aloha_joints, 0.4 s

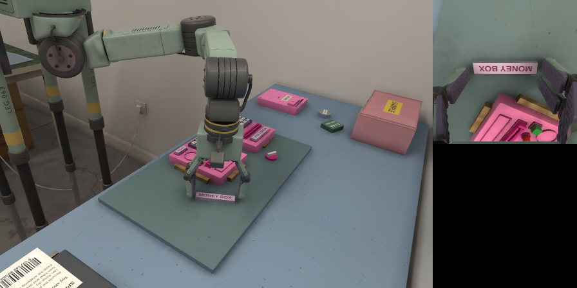R joints -44 100 88 96 80 91 9, 753 -44 32, 0 0 -100, -88 -48 0, 93. Torso joints 589. Base. Camera 1010 -476 451, -45 73 -52, 83 55 6
[-0.762, 1.737, 1.542, 1.675, 1.403, 1.585, 0.155, 0.77, 0.589, 0.000, 0.000, 0.000]

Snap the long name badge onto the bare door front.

[-0.761, 1.731, 1.549, 1.677, 1.409, 1.579, 0.153, 0.44, 0.589, 0.000, 0.000, 0.000]
